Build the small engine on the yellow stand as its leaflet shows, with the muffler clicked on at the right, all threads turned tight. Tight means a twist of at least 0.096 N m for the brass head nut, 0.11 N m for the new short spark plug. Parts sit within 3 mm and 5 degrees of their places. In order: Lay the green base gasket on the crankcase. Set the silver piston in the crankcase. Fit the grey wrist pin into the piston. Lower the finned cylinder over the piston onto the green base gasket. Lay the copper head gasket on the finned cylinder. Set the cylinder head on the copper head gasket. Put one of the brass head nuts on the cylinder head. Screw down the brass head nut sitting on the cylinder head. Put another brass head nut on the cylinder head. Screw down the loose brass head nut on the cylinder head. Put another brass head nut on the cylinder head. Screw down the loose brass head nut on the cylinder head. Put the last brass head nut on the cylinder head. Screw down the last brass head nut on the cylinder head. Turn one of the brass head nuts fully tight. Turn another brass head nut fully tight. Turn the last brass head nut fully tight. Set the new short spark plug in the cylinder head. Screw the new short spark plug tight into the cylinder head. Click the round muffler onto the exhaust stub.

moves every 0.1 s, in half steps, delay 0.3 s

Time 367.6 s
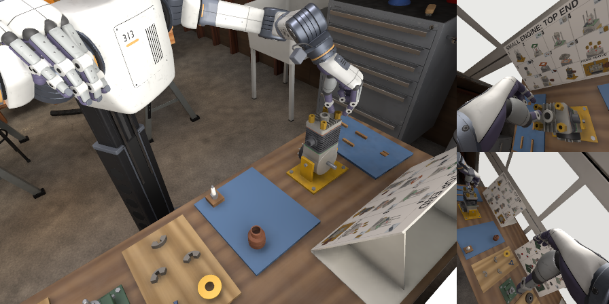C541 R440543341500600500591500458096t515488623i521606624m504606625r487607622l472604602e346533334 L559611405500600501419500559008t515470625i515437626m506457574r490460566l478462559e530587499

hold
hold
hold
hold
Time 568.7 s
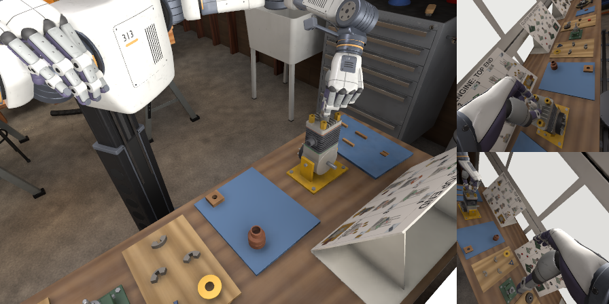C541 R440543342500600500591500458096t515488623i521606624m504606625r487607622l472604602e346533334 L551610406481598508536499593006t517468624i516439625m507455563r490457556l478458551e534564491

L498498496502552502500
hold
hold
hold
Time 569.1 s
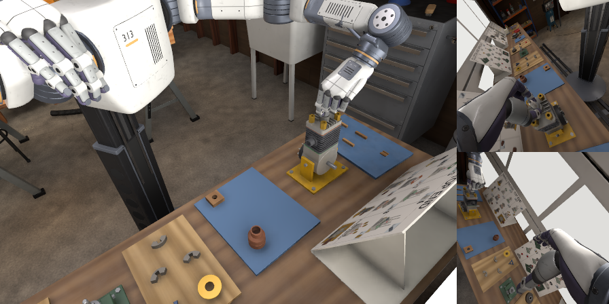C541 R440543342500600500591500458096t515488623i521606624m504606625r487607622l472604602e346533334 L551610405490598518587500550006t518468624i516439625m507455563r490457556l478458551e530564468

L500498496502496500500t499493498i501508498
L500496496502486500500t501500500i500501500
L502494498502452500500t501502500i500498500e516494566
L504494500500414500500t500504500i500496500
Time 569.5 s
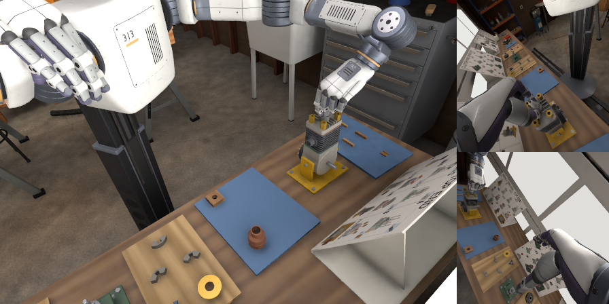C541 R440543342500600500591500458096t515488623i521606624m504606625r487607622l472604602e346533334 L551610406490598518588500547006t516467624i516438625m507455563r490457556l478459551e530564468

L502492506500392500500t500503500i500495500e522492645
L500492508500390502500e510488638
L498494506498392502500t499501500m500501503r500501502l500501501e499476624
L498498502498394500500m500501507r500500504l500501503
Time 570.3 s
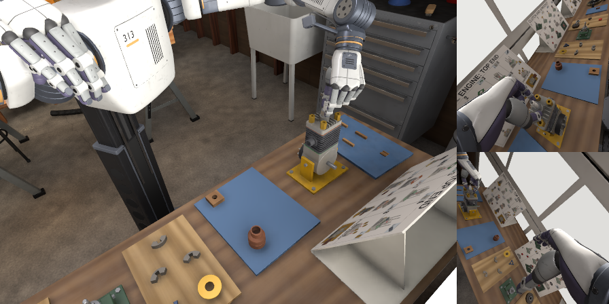C541 R440543341500600500591500458096t515488623i521606624m504606625r487607622l472604602e346533334 L551608406480598497484499599013t516473624i516433626m507456569r490457559l478460553e532556508

L500500502500428502500m500500502r500500502
L498502502500428500500r500500502l500500502e500494492
L498500500500418500500e508528484
L498500500500404498500r500500502l500500502
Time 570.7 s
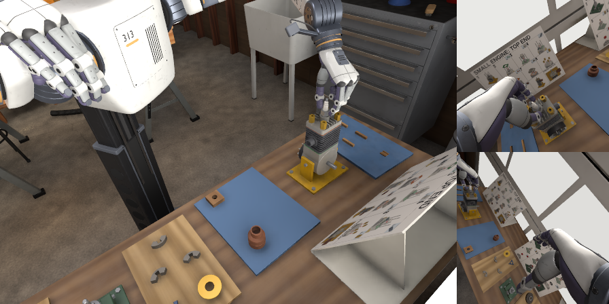C541 R440543342500600500591500458096t515488623i521606624m504606625r487607622l472604602e346533334 L551608406483598488442499581014t515473625i515433626m506457573r490460564l479461557e530544511

L500498500500396498500
L498498498500390498500m500500501
L496502498500388500500e503492394
L494508498502390500500e495488384
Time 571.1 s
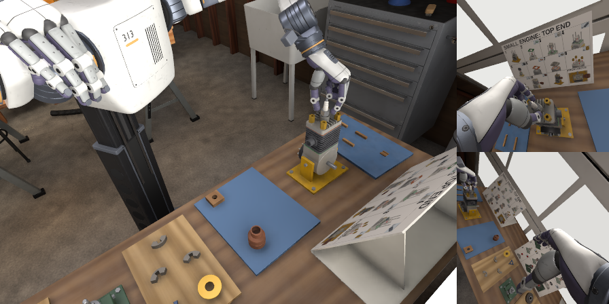C541 R440543342500600500591500458096t515488623i521606624m504606625r487607622l472604602e346533334 L550608406493598481406500534014t515473625i515433626m506457574r490460566l478461559e532547504

L496508498502420500500e492490412
L498504500502462500500
hold
hold
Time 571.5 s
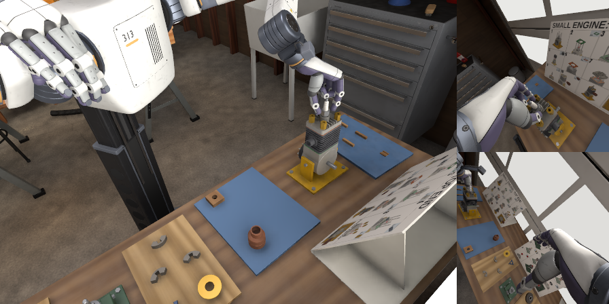C541 R440543341500600500591500458096t515488623i521606624m504606625r487607622l472604602e346533334 L550609406508598480408500461014t515473625i515433626m506457574r490460566l479461560e532546485

hold
hold
L500502496t500495500i501506500
L500504498
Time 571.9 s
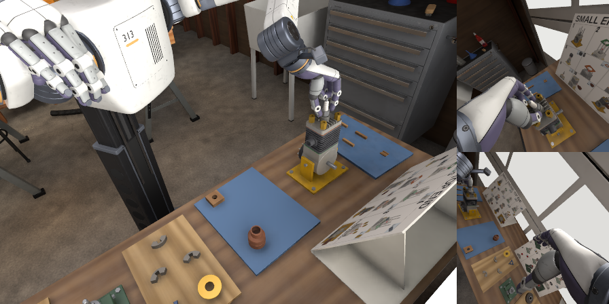C541 R440543342500600500591500458096t515488623i521606624m504606625r487607622l472604602e346533334 L550609406510598482412500453014t515474625i515433626m506457574r490460566l479461560e532546483

L500502500500502500500t499495500i500506500
L500502502500504500500t500495500i500501500
L500500500500506500500t500498500i500501499
L500500500500514500500t500495498i501508497m500500499r500499499l500500499
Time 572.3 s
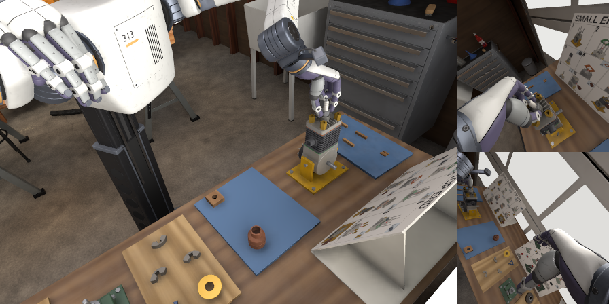C541 R440543341500600500591500458096t515488623i521606624m504606625r487607622l472604602e346533334 L550610406510598482412500453008t516469625i516436626m506457574r490460566l479461560e532546483

L502500500500548500500t500490497i502514496m500500497r500500497l501500497
L504500502500584500500t501487496i503518495e504496586
L504500502500606502500m500500497r500500497l501499497
L504500502500608502500t502486495i502515495m500500497r500500497l501500497e495506598
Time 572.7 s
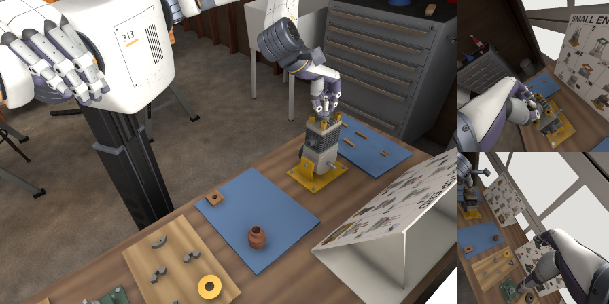C541 R440543341500600500591500458096t515488623i521606624m504606625r487607622l472604602e346533334 L550610406508598481408500461006t515468624i515437625m506457574r490460566l478461559e532546487

L504500498498600500500m500500497r500500497l500500498
L502500498498590500500m500500497r500500497l500500498e493502556
L502500498498582502500
L504500498498576502500m500500497r500499497l500499498
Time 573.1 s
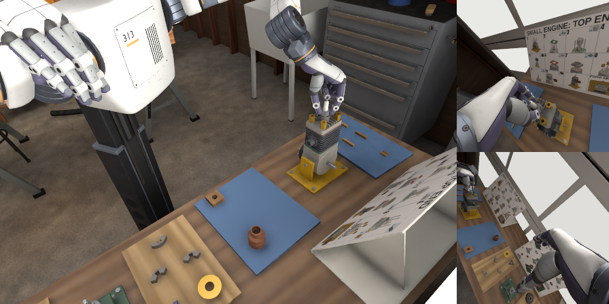C541 R440543342500600500591500458096t515488623i521606624m504606625r487607622l472604602e346533334 L551610406492598482408499539005t516468624i516439626m506456569r490460561l479461555e532547506

L504500498498572500500
L502500498498570500500m500500497l500499498e504524498
L502500498500572500500m500500497r499499499
L502500496500572500500
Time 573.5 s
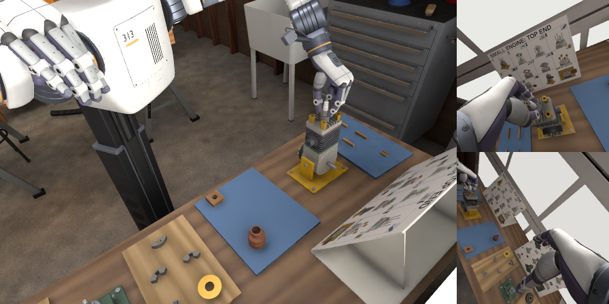C541 R440543342500600500591500458096t515488623i521606624m504606625r487607622l472604602e346533334 L551610405483598487437499578006t516469624i515440625m506456567r490460558l479460553e531549512

L502500496500578500500
L502500496500590500500t499485496m500499499r500499499l500499499e510542434
L502500496500602502500
L502500494500608502500
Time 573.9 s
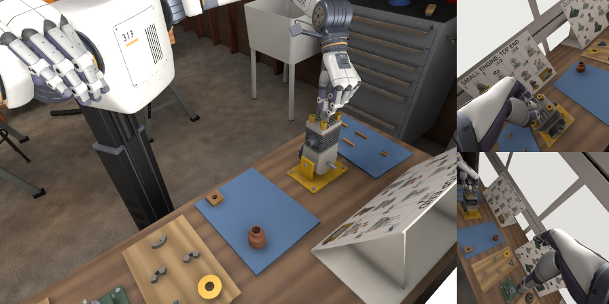C541 R440543342500600500591500458096t515488623i521606624m504606625r487607622l472604602e346533334 L551610405480598497482500598006t517469624i516440625m507456563r490459557l478459552e533557507

L500500494502610502500e492508364
L500500494502610500500
L498500494502598500500
L498498496502558502500
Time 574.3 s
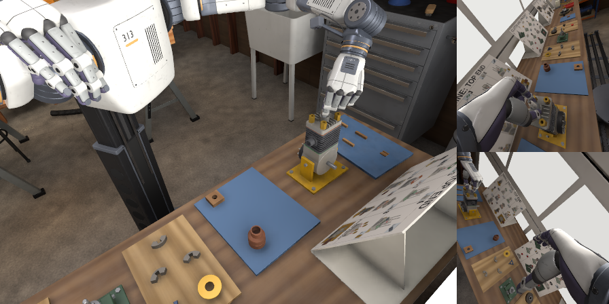C541 R440543342500600500591500458096t515488623i521606624m504606625r487607622l472604602e346533334 L551610405483598512558500582006t517468625i516440625m507455563r490458556l478458551e533563486

hold
hold
Lt496485495r500499500
Lt498490497i502509497
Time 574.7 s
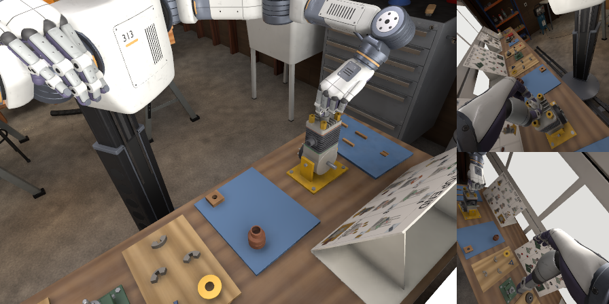C541 R440543341500600500591500458096t515488623i521606624m504606625r487607622l472604602e346533334 L550610405490598518588501548006t518468625i516440625m507455563r490458556l478458551e530563468

L500498496502496500500t500498499i500502499r499500500
L502498498502480500500t501502500i500499500r500501500
L502494500502444498500t500503500i499497500e522494579
L504492504502410498500t499505500i499494500m500500501r500500501l500500501
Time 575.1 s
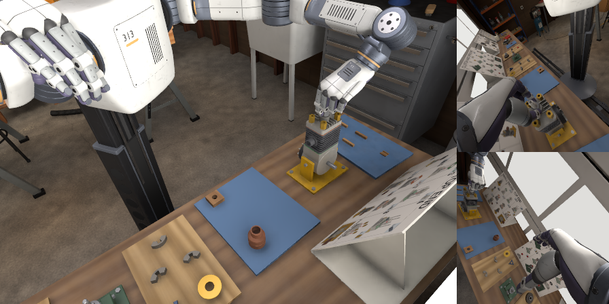C541 R440543342500600500591500458096t515488623i521606624m504606625r487607622l472604602e346533334 L550610405490598518588500548006t517468625i516439625m507455563r490457556l478458551e530563468

L502492508500392500500t498504500m500501505r500501504l500502504
L500494508498390500500t498502500i500497500m500501504l500501503e508488634
L500496506498392500500m500501507r500501507l501502505e497468624
L498498502500398500500t499499500m500500505l501500503
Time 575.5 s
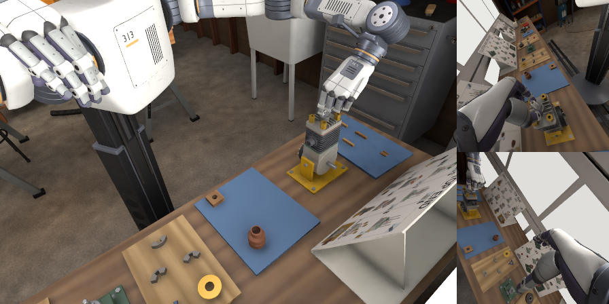C541 R440543341500600500591500458096t515488623i521606624m504606625r487607622l472604602e346533334 L551609405483598512551499586014t517474625i515434625m507456564r490458558l478459552e534562488

L496500502500410500500r500500504l500499503e488442564
L496500502498422500500m500500502r500500502l500500502
L498500502498428500500m500500502e485430524
L498500502498430500500m500500502r500500501
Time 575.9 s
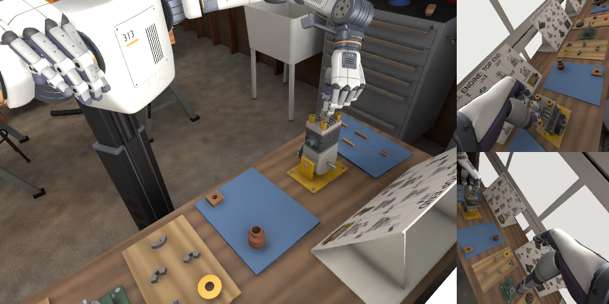C541 R440543342500600500591500458096t515488623i521606624m504606625r487607622l472604602e346533334 L551608405480598498482499598014t516474625i515433625m507457571r490460564l478460557e532554508

L500498502500432500500m499500502l501500501e490450496
L498500500502432502500e498488496
L498502500502422500500l501501501e508524486
L500502500500412500500
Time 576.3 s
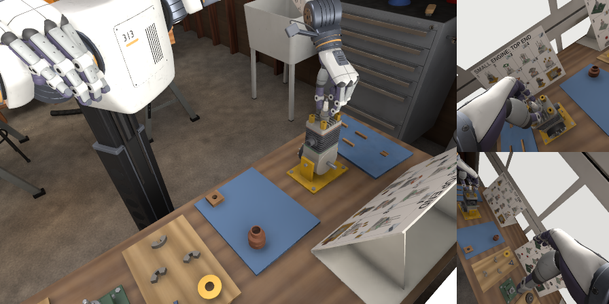C541 R440543342500600500591500458096t515488623i521606624m504606625r487607622l472604602e346533334 L551608406484598487437500578014t516474625i515433625m506457573r490460566l478460559e530541511

L500500500498400498500
L498498500500394498500
L494500498502390500500e503492396
L494506496502388500500
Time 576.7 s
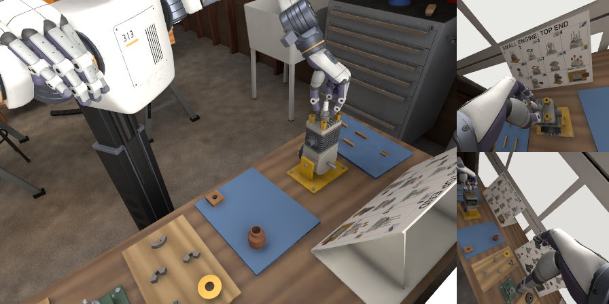C541 R440543342500600500591500458096t515488623i521606624m504606625r487607622l472604602e346533334 L551609406493598480404499529014t515474625i515433625m506457574r490460566l479461560e531544504

L496508498502412500500e494504406
L498506500502454500500e495502450
hold
hold
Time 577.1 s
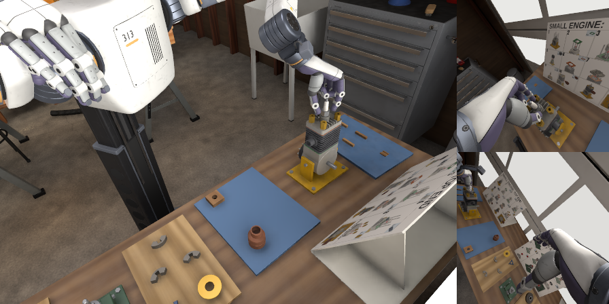C541 R440543341500600500591500458096t515488623i521606624m504606625r487607622l472604602e346533334 L550609405509598481409500458014t515474625i515433625m506457574r490460566l479461560e531544485

hold
hold
L500502498t500494500i500505500
L500504498500502500500
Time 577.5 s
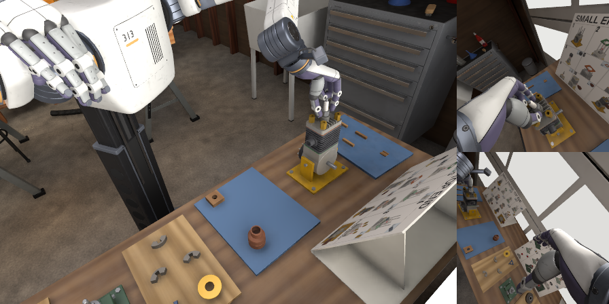C541 R440543342500600500591500458096t515488623i521606624m504606625r487607622l472604602e346533334 L550609406510598482412500453014t515474625i515433625m506457574r490460566l479461560e531543483

Lt499494500i500505500
L500502502500504500500t500494500i500501500
L500500502500506500500t500498499i500502499
L500500500500514500500t500494498i501508498r500500499l500500499
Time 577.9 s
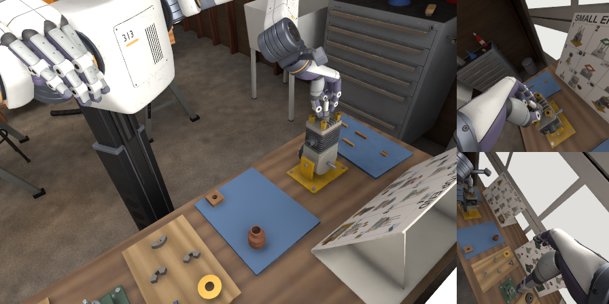C541 R440543341500600500591500458096t515488623i521606624m504606625r487607622l472604602e346533334 L550610405510598482411500453007t515468625i515436626m506457574r490460566l479461560e531544483

L502500500500550500500t500489496i502513496m500500497r500500497l500500498
L504500502500590500500t500486495i502516495l501500497e504496588
L506500502500610500500m500500497r500500497
L506500502500612500500m500500497r500500497l501499497
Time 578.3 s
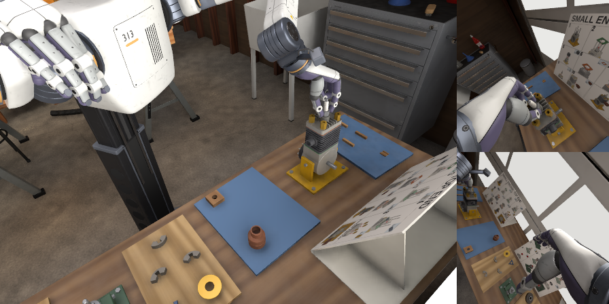C541 R440543341500600500591500458096t515488623i521606624m504606625r487607622l472604602e346533334 L550610405506598481405500468005t515467624i515437625m506457573r490460565l479461559e532544487

L504500500498602502500i502513496m500500497r500500497e494510582
L504500500498588502500m500500497r500500497l500500498e491494556
L504500498498580502500t501485496m500500497r500500497l500500498
L504500498500574500500
